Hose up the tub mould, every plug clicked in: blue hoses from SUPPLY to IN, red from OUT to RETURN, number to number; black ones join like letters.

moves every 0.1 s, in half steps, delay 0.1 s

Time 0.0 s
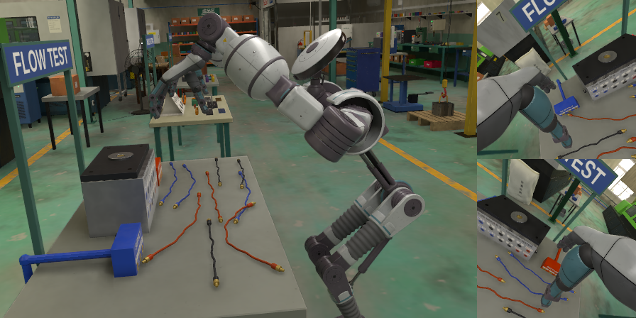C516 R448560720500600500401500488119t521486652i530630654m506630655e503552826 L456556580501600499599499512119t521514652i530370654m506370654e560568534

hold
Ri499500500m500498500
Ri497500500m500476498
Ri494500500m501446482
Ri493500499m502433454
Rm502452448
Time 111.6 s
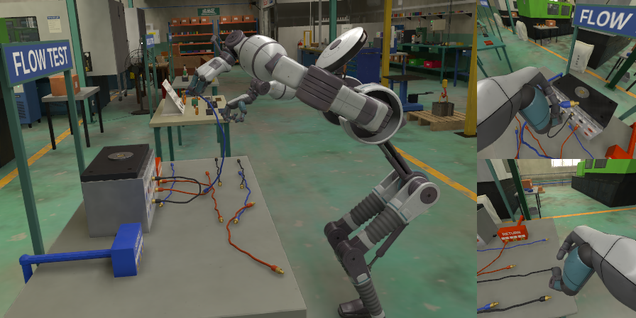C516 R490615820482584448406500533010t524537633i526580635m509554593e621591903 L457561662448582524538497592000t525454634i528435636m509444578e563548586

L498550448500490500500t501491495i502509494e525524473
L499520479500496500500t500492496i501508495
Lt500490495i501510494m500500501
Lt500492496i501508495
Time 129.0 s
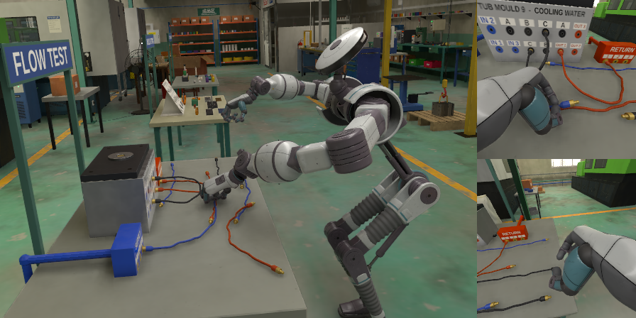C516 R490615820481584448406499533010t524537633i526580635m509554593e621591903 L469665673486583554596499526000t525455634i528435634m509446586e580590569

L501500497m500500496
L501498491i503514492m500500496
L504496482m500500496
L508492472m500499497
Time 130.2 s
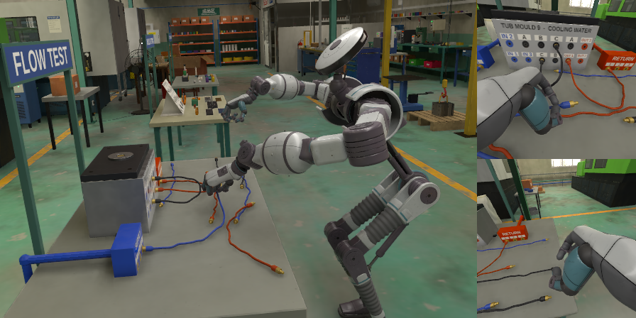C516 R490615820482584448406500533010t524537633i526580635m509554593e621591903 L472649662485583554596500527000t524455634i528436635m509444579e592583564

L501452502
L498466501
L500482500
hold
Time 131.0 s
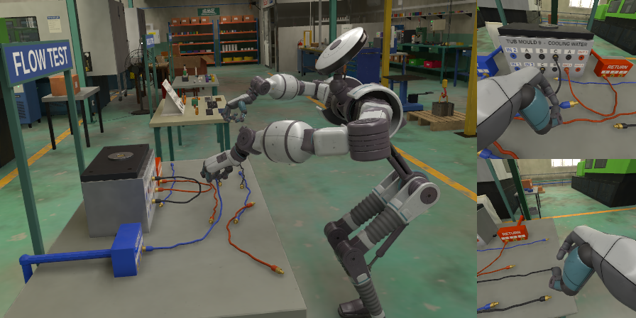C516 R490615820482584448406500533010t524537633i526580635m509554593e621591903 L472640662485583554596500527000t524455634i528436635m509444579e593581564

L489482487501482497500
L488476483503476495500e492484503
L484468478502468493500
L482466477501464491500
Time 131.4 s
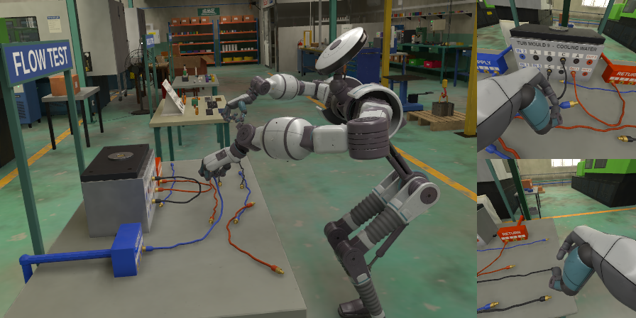C516 R490615820481584448406499533010t524537633i526580635m509554593e621591903 L469635658479583552591496542000t524455634i528436635m509444579e592578565

L479464475501460491500
L477462474502460493500
L478462472502460493500
L478462472502460493500
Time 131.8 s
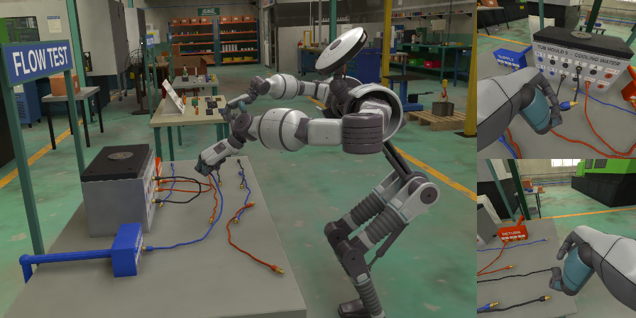C516 R490615820482584448406500533010t524537633i526580635m509554593e621591903 L464628653470583547576491565000t524455634i528436635m509444579e587576566

L478470472504460492500
L474476473504460492500e467476515
L473488469504460492500e462480519
L472498467504460494500e464486518
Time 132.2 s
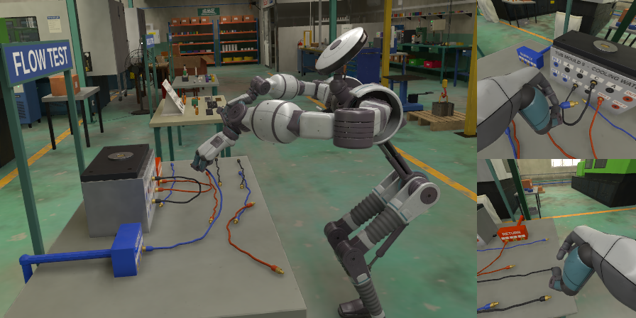C516 R490615820481584449406499533010t524537633i526580635m509554593e621591903 L460623647463583542557485581000t524455634i528436635m509444579e583573569

L472510467504460494500e462492519
L473522469505460496500e462496519
L473526471505460496500
L476534472507460496500
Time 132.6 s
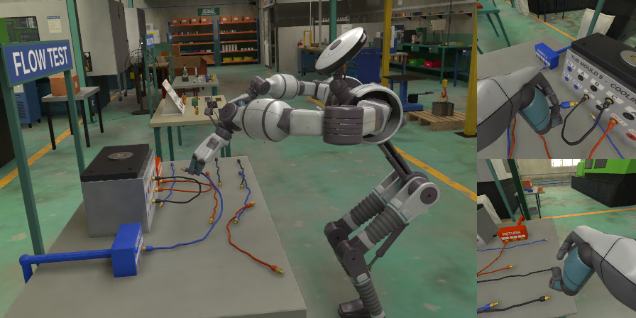C516 R490615820481584448406499533010t524537633i526580635m509554593e621591903 L453626640454583533530479593000t524455634i528436635m509444579e574571573

L476536472507460496500
L476536472508462497500
L477536474506462498500
L475538475506464498500
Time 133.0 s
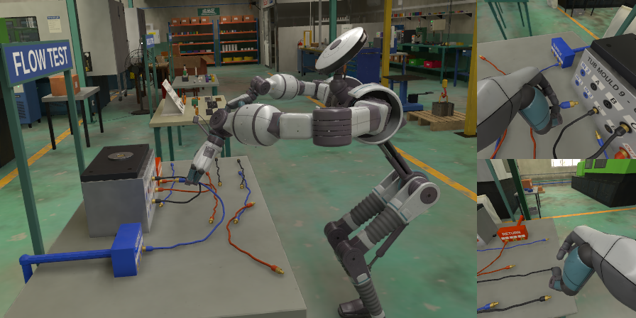C516 R490615820482584449406500533010t524537633i526580635m509554593e621591903 L448633634448582524503474596000t524455634i528436635m509444579e567573577

L470546480504470499500
L465554482504478499500e463516523
L460562488502488499500e465518522
L457564491500494500500e467522521
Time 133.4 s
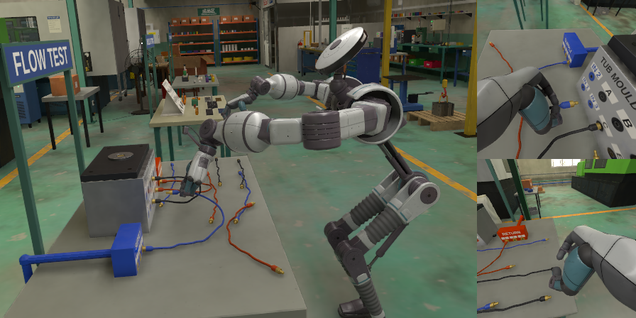C516 R490615820481584449406499533010t524537633i526580635m509554593e621591903 L441644630446582518488471595000t524455634i528436635m509444579e559576581

L463558496e471518520
L468542498
L478524497
L487514498
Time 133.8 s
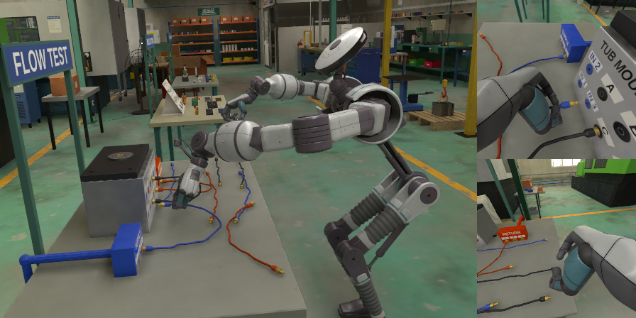C516 R490615820482584448406500533010t524537633i526580635m509554593e621591903 L435653629446582517487471595000t524455634i528436635m509444579e554580585

L494502500501500502500
L500500500
hold
hold
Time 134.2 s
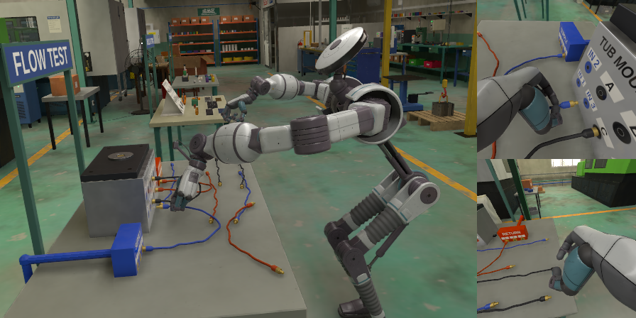C516 R490615820482584448406500533010t524537633i526580635m509554593e621591903 L434654629445582518487471595000t524455634i528436635m509444579e554580585

hold
L492500501
L484500503
L476500504501502497500
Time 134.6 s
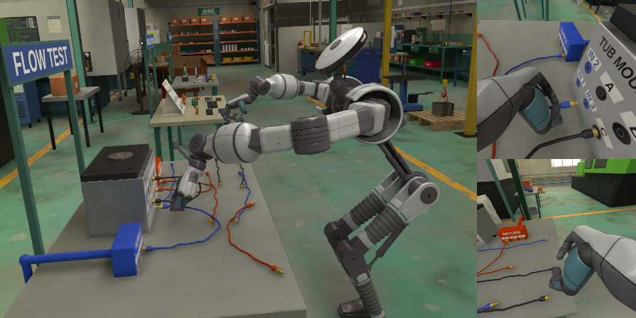C516 R490615820481584448406499533010t524537633i526580635m509554593e621591903 L433654630445582518487471595000t524455634i528436635m509444579e553580586

L473500503
L477500501
L484500501
L489500499
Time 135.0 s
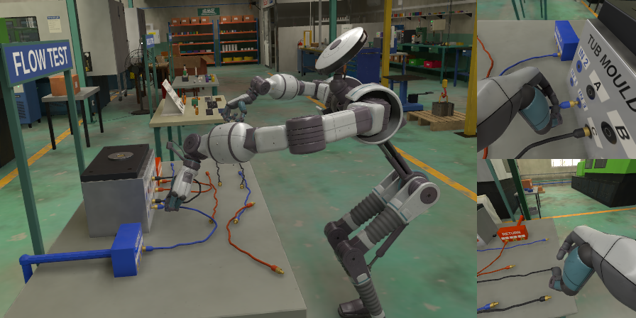C516 R490615820482584448406500533010t524537633i526580635m509554593e621591903 L428654630446582519487470595000t524455634i528436635m509444579e550581589

L491500499
hold
hold
hold
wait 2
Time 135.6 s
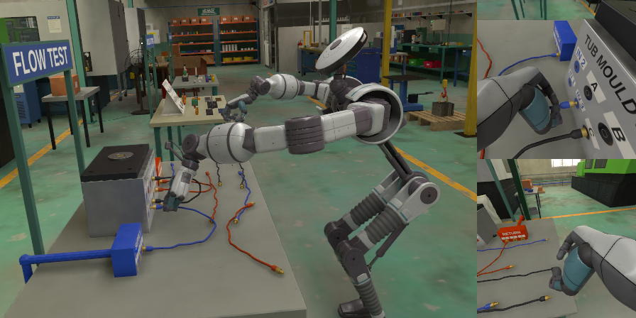C516 R490615820481584448406499533010t524537633i526580635m509554593e621591903 L427654630446582519487470595000t524455634i528436635m509444579e550581589

L496500499
L492502501
L485502501
L481502500
L478500499
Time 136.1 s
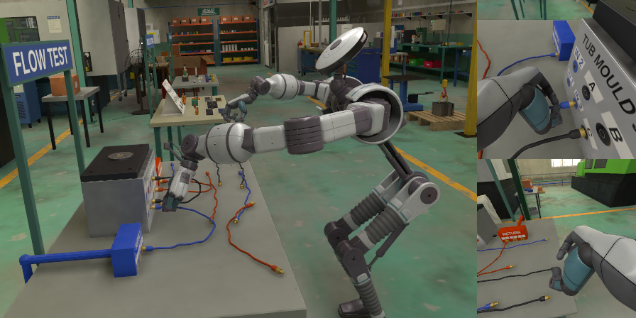C516 R490615820481584448406499533010t524537633i526580635m509554593e621591903 L426654630446582519488470595000t524455634i528436635m509444579e549581590

L476500497500500500500
L476500497
L480502498
hold
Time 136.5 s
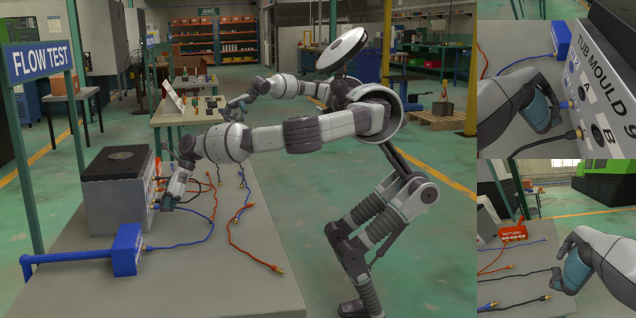C516 R491615820481584448406499533010t524537633i526580635m509554593e621591903 L424654630447582519488470595000t524455634i528435634m509444579e547581591

hold
hold
L480502498
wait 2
L487502498
L494502500
L500502500
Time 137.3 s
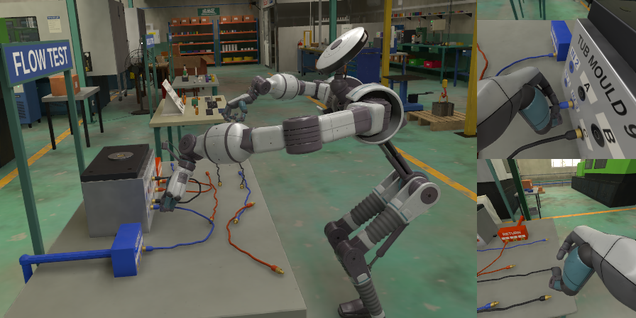C516 R490615820481584448406499533010t524537633i526580635m509554593e621591903 L424654630446582519488470595000t524455634i528435634m509444579e548582591

L504502501
hold
hold
hold
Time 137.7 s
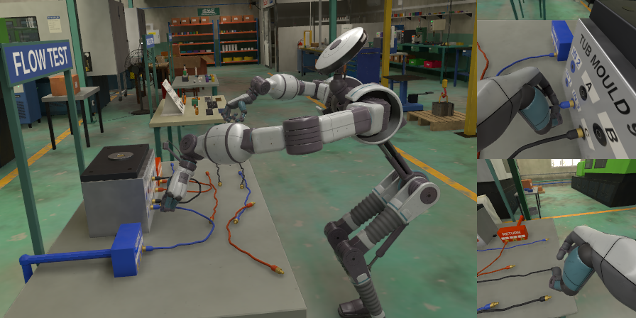C516 R490615820481584448406499533010t524537633i526580635m509554593e621591903 L425654630446582519488470595000t524455634i528435635m509444579e548581590

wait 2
Lt502485491i503512493m500500501
Lt501496496i500499498m500501506
L497502499t500510498i498484500m500501511
L497500499t500515501i498481501m499499509
L504494499t499517502i497481501m499500508
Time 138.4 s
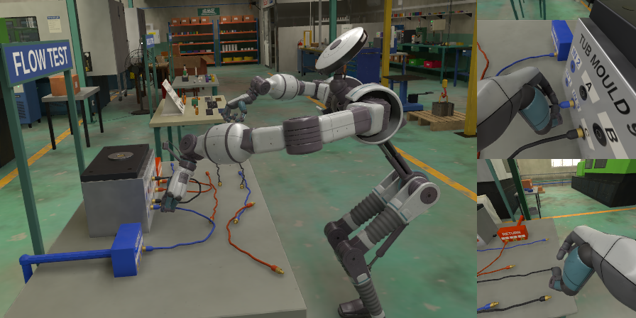C516 R490615820481584448406500533010t524537633i526580635m509554593e621591903 L425654630446582519488470595002t525459632i527427634m509446587e548581590

L512482498t500508501i499491501
L523466501500502500500t500501499m500501503
L532452508500504500500e523472482
L542438524498508501500i500501500
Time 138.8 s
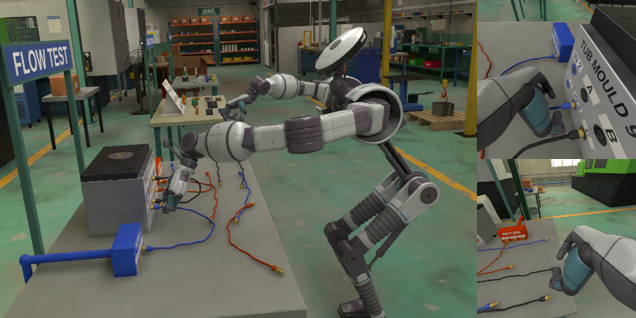C516 R490615820482584448406500533010t524537633i526580635m509554593e621591903 L428650630446582519488470595020t524470634i525414635m508446593e551579588

L549428534496512499500
L556422547496514499500
L554420556496516499500
L550424568496518499500
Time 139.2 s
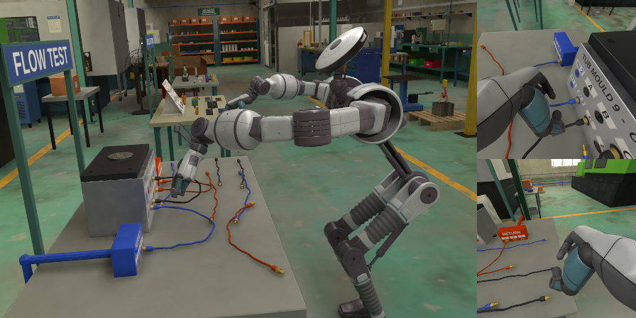C516 R490615820482584448406500533010t524537633i526580635m509554593e621591903 L438635637447582521496473596019t524469633i525415635m508446593e557572584

L542436575496518499500e500466506
L530452585496518499500e487466517
L514468594496518499500e472472528
L502484607496518499500e456482540
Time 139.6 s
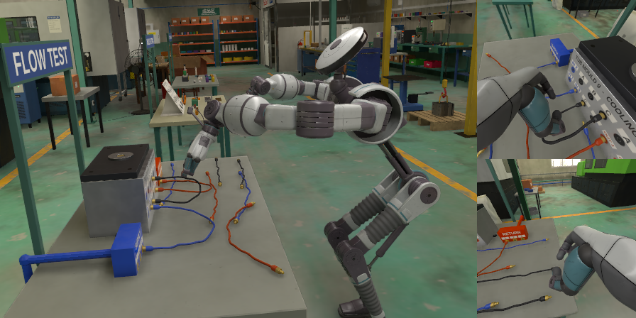C516 R490615820482584448406500533010t524537633i526580635m509554593e621591903 L446623653450583524508476597019t524469633i525415635m508446593e555566587

L493494612496518501500e446486552
L489500618496518501500
L488500616496516501500
L488500616496516501500
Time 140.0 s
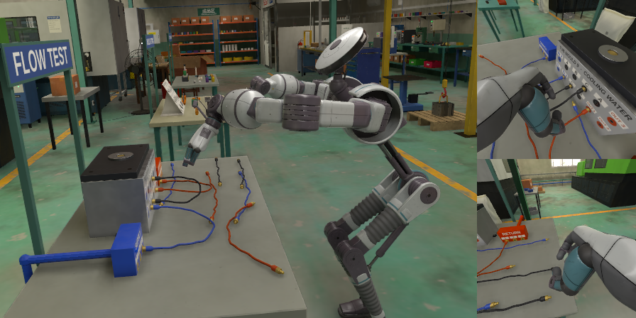C516 R490615820482584448406500533010t524537633i526580635m509554593e621591903 L445622675453584528520479596019t524469633i525415635m508446593e543564598

L488500616494518502500e445486569
L489500618495518504500
L488498616497518503500
L488498616497516503500
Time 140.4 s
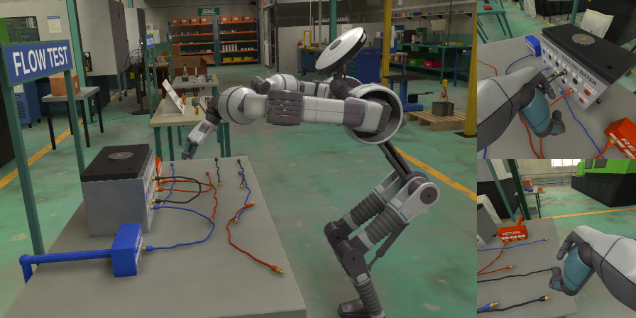C516 R490615820482584449406500533010t524537633i526580635m509554593e621591903 L443622696455584530530483594019t524469633i525415635m508446593e535562609

L490500615497518503500
L490502617497518503500e457494580
L488500616497518503500e460492583
L488498616497516503500e463494584
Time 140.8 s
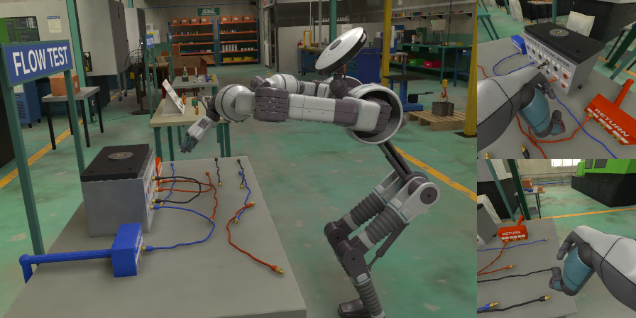C516 R490615820482584449406500533010t524537633i526580635m509554593e621591903 L441622723457584533542486590019t524469633i525415635m508446593e523561629

L488500616497516503500e466498583
L488500616497518503500e470498586
L488500616497518505500e472502587
L488498616497518505500e476502586
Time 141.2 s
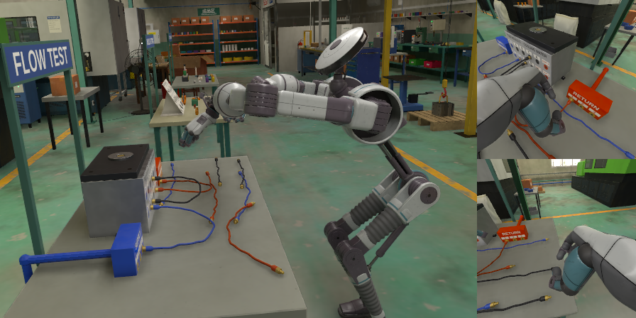C516 R490615820482584449406500533010t524537633i526580635m509554593e621591903 L439622746460584536553489584019t524469633i525415635m508446593e517560647

L490500615497518505500e479500589
L490500615497516505500e481504595
L487506614497516505500e484510592
L478514606497518505500
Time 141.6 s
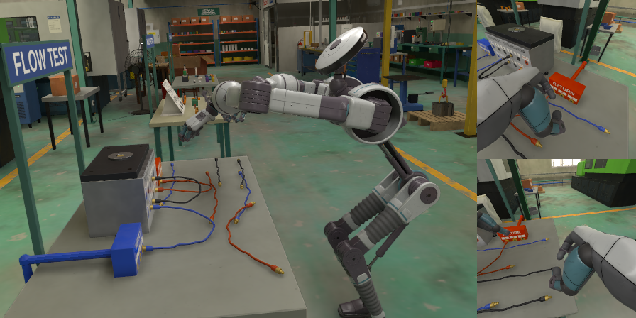C516 R490615820482584449406500533010t524537633i526580635m509554593e621591903 L437622769462584538562493578019t524469633i525415635m508446593e513561666

L471528596497518505500
L461550580499518504500
L451564569499518504500e489564556
L443576557500516506500e487606549
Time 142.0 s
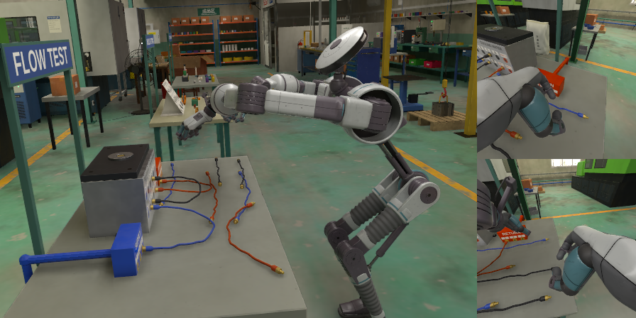C516 R490615820482584449406500533010t524537633i526580635m509554593e621591903 L431629788465584541572496569019t524469633i525415635m508446593e511569681

L441582551500516506500e489638544
L441584539500514506500e497626537
L446582527499512504500e503590535
L454566513
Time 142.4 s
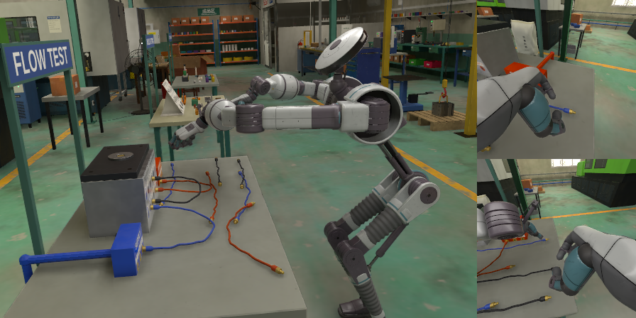C516 R490615820482584449406500533010t524537633i526580635m509554593e621591903 L420645798468584543579499561019t524469633i525415635m508446593e510591689

L465552503501504504500
L478534497
L488520496
L495508497
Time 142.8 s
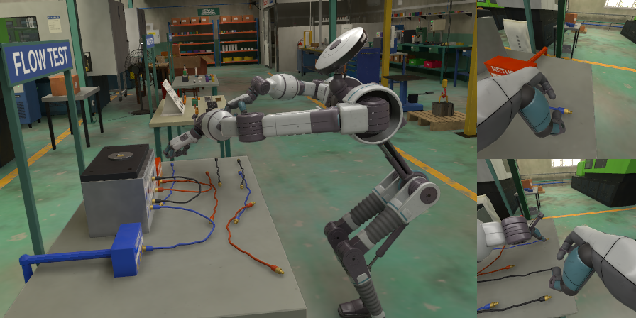C516 R490615820481584448406499533010t524537633i526580635m509554593e621591903 L414654800468584544581500559019t524469633i525415635m508446593e511596692

hold
hold
hold
L499510496
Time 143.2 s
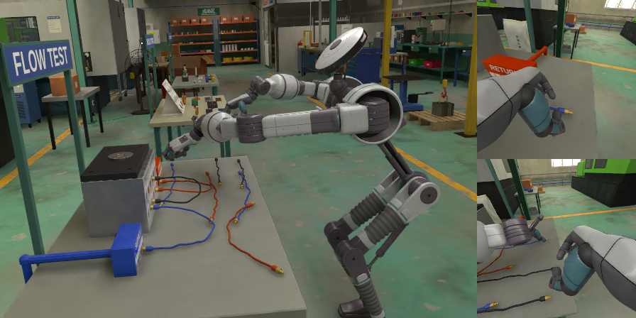C516 R490615820481584448406500533010t524537633i526580635m509554593e621591903 L413655799467583545581500559019t524469633i525415635m508446593e511596692

L496522495500502500500
L493538492500504500500
L491546491501506502500
L489546491
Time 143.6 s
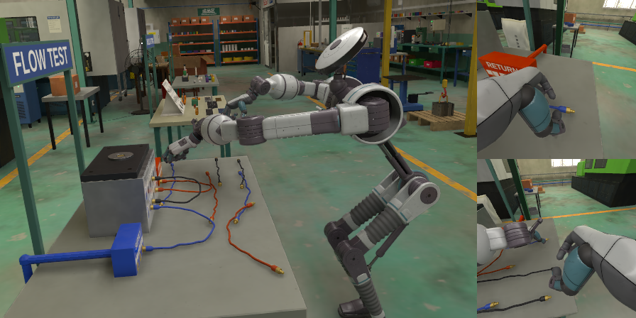C516 R490615820481584448406500533010t524537633i526580635m509554593e621591903 L412661798468583545582500557019t524469633i525415635m508446593e511600691

L487538492
L488522496
L493514498
L498506501500502500500
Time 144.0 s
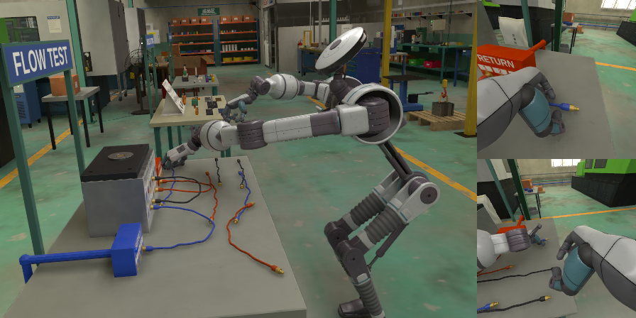C516 R490615820481584448406500533010t524537633i526580635m509554593e621591903 L410667797468583546582500557019t524469633i525415635m508446593e512603692

hold
hold
hold
L500502500t499497500i500504500
Lt499496500i500505500
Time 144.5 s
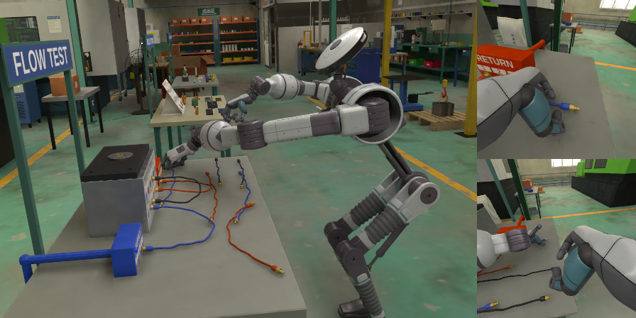C516 R490615820481584448406499533010t524537633i526580635m509554593e621591903 L410667797469583546583500556019t525469633i525415635m508446593e512603692

hold
Lt500497500i501505500
Li501505500
Lt500498500i501505500
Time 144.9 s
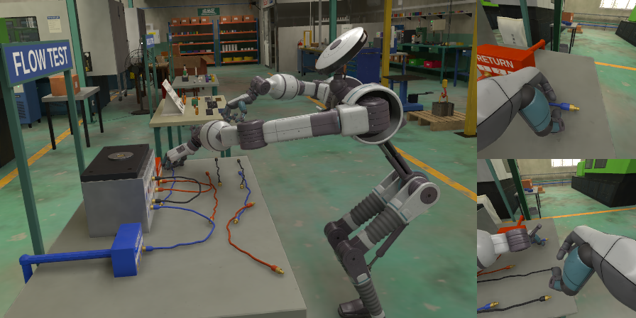C516 R490615820481584448406499533010t524537633i526580635m509554593e621591903 L410667797469583546583500556011t525465633i526421635m508446593e512603692

Lt499497500i500505500
Lt499497500i500505500
Lt499497500i500505500
Lt500496500i501505500
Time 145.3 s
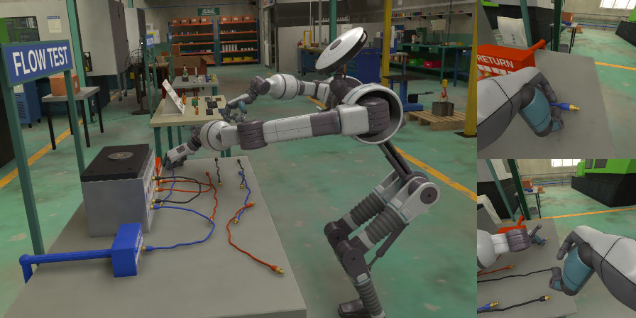C516 R490615820481584448406499533010t524537633i526580635m509554593e621591903 L410667797469583546583500556006t524462633i527427635m508446593e512603692

Lt500496500i501505500
Lt500496500i501505500
Lt499501500i500505499
Li500505499
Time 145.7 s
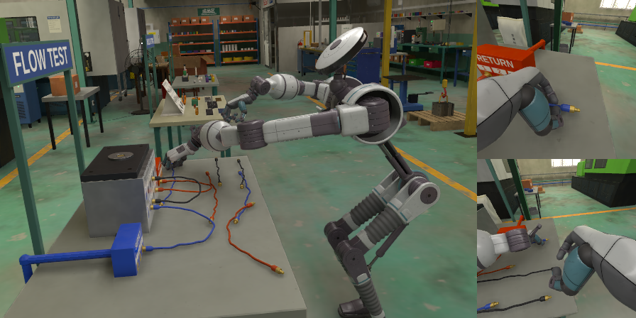C516 R490615820481584448406499533010t524537633i526580635m509554593e621591903 L410667797469583546583500556000t525458633i528432636m508446593e512603692

Li500505499
Li501505499
Lt500492498i501505497m500500499
Lt501486495i502510493m500500496
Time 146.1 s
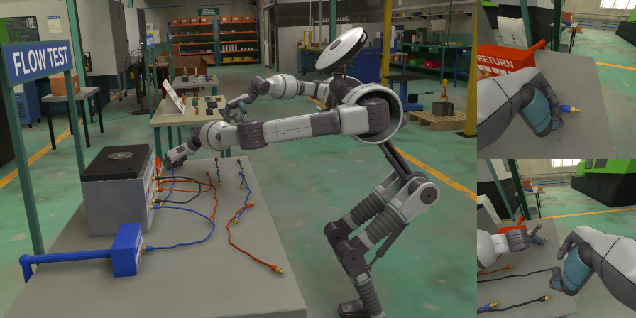C516 R490615820481584448406499533010t524537633i526580635m509554593e621591903 L410667797469583546583500556000t525461633i528436636m508446593e512603692

Lt501481492i503515490
Lt501486494i503512492m500500496
Lt500491496i502508495m500500496
Lt499493497i501507496m500500496
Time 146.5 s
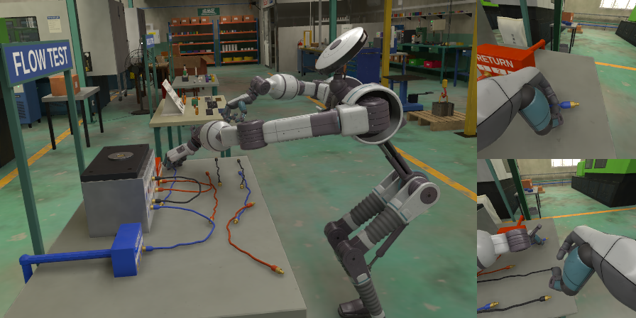C516 R490615820481584448406500533010t524537633i526580635m509554593e621591903 L410667797469583546583500556000t526456633i528436635m508446588e512603692

Lm500500496
Li501507496m500500496
Lm500500496
L500500500m500500496
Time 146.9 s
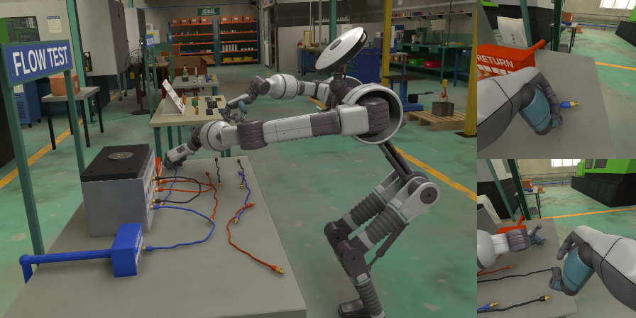C516 R490615820481584448406499533010t524537633i526580635m509554593e621591903 L410667797469583546583500556000t525456633i528436635m509446582e512603692

L500494500m500499497
L500486500
L500472500m500499499
L500460500
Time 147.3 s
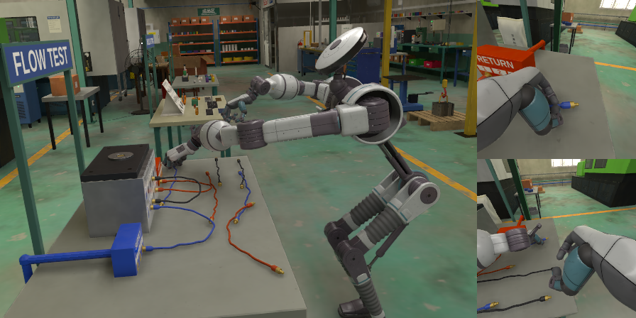C516 R490615820482584448406500533010t524537633i526580635m509554593e621591903 L410665797469583546583500556000t525456633i528436635m509445579e511602691

L500452500
L500452500
L500462500
L500474500
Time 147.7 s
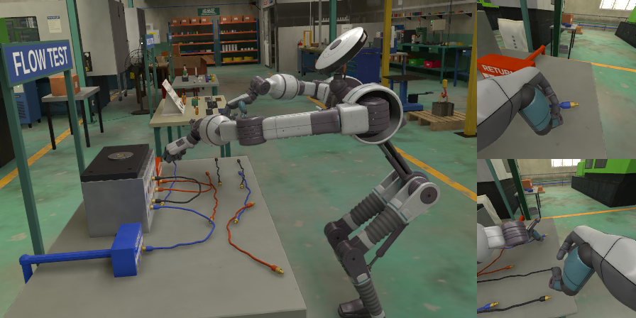C516 R490615820481584448406500533010t524537633i526580635m509554593e621591903 L410656797469583546583500556000t525456633i528436635m509444579e511597690

L500486500
hold
L500498500
hold
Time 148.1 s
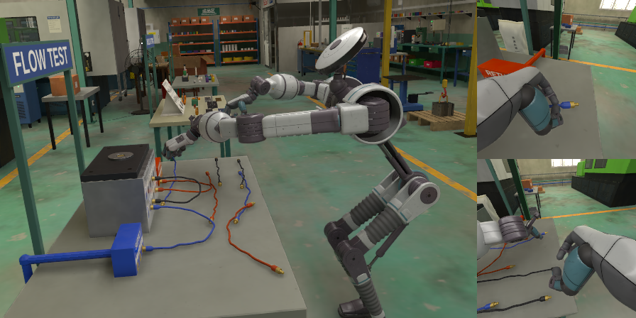C516 R490615820482584448406500533010t524537633i526580635m509554593e621591903 L410654797469583546583500556000t525456633i528436635m509444579e511596690

hold
hold
L502488499
L504472501
L509444501500502500500
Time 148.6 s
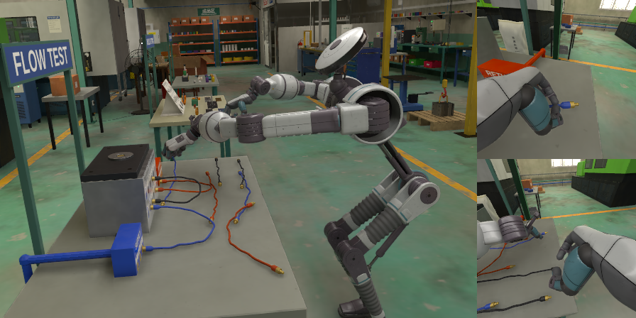C516 R490615820482584448406500533010t524537633i526580635m509554593e621591903 L410652797469583546583500556000t525456633i528436635m509444579e511594689

L513424500500504500500
L517400501500506500500t500492496i502508495
L520388502499506498500t500492497i502507496
L520378502499506498500t500491496i502509495
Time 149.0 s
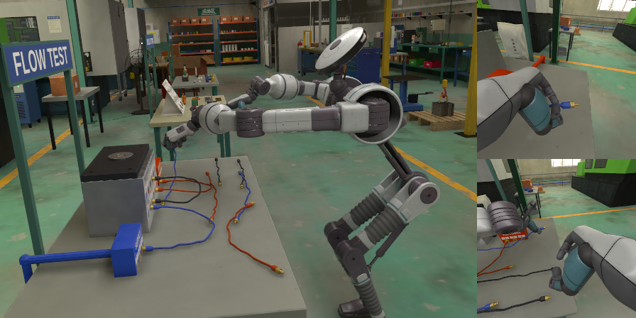C516 R490615820482584448406500533010t524537633i526580635m509554593e621591903 L413636797470583547584500554000t526456633i529436635m509444579e510584685

L520378502499506498500t500489495i501511493
L520380504500508500500t500487494i501512492
L520380504500508500500t500486493i500514491
L522380501500506500500t501484492i502515490
